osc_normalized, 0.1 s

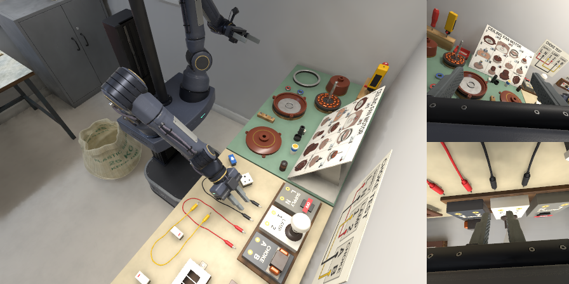R 604 -247 88, 76 -1 -65, 1 100 0, 26. L 237 387 283, 99 -13 -7, -9 -90 43, 110. Base. Camera 751 -560 876, -39 47 -79, 80 60 -4

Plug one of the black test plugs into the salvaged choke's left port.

[0.029, -0.009, -0.076, 0.000, 0.001, 0.006, 0.53, 0.000, 0.000, 0.000, 0.000, 0.000, 0.000, -1.00, 0.000, 0.000, 0.000]
